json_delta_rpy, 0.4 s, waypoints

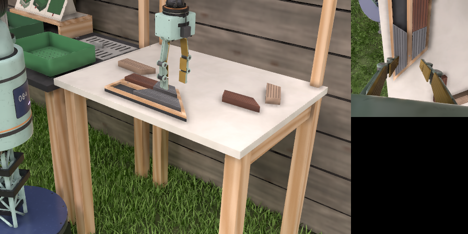R 703 30 99, 0 0 -100, 63 78 0, 80. Base. Camera 899 -1517 726, -11 89 -45, 99 13 2

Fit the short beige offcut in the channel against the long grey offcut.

{"arm": {"position": {"x": 140.6, "y": 50.7, "z": -0.1}, "rotation": {"roll": 0.2, "pitch": -0.2, "yaw": -21.1}}}
